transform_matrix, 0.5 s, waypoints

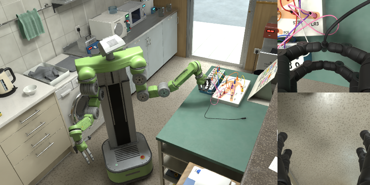R 397 -343 750, -2 3 -100, 87 48 0, 126, tips 18 -74 147, 18 74 147, -18 74 147, -18 -74 147. L 223 703 937, 3 44 -90, 56 -75 -35, 7, tips 18 12 130, 18 -11 131, -18 -6 130, -18 6 129. Base. Camera 1691 -179 2111, -80 18 -57, 27 96 -9
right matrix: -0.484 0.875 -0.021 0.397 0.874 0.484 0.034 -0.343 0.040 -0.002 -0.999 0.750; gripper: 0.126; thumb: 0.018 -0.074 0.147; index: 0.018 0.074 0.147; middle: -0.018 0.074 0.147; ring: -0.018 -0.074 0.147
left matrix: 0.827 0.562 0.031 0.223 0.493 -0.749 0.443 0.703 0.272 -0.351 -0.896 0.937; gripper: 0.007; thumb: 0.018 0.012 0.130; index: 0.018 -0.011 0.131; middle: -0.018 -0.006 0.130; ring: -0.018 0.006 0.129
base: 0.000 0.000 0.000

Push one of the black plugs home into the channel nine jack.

right matrix: -0.484 0.875 -0.019 0.396 0.874 0.484 0.032 -0.342 0.037 -0.001 -0.999 0.751
left matrix: 0.829 0.559 0.026 0.222 0.493 -0.752 0.437 0.705 0.264 -0.350 -0.899 0.935; gripper: 0.000; thumb: 0.018 0.008 0.128; index: 0.018 -0.003 0.126; middle: -0.018 0.000 0.126; ring: -0.018 0.000 0.127
base: 0.000 0.000 -0.001
